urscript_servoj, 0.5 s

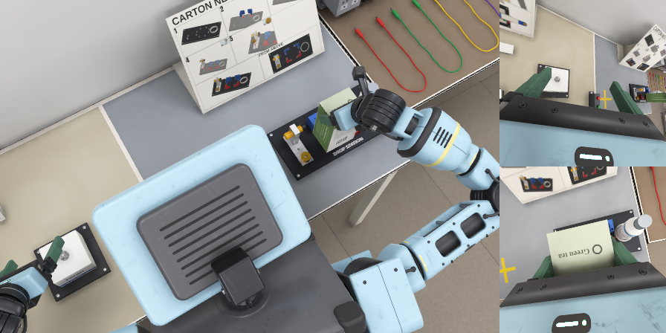R joints 141 84 -89 124 -95 77 33, 489 -385 207, 53 9 -85, 15 -99 0, 84. L joints 32 71 52 143 -85 92 54, 376 360 288, 73 -25 -64, -1 -93 36, 110. Torso joints 318. Base. Camera 2 38 1331, 35 -14 -93, -36 -93 0
servoj([2.4684, 1.4636, -1.5586, 2.1712, -1.6511, 1.3478, 0.5792]) # right
rq_move(60) # right
servoj([0.5651, 1.2382, 0.9132, 2.4994, -1.4791, 1.6012, 0.9464]) # left
rq_move(0) # left
set_torso([0.318])
set_base([0.000, 0.000, 0.0000])

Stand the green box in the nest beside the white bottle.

servoj([2.4935, 1.4255, -1.6852, 1.9794, -1.6553, 1.2354, 0.4161]) # right
rq_move(66) # right
servoj([0.5651, 1.2382, 0.9137, 2.4994, -1.4789, 1.6020, 0.9463]) # left
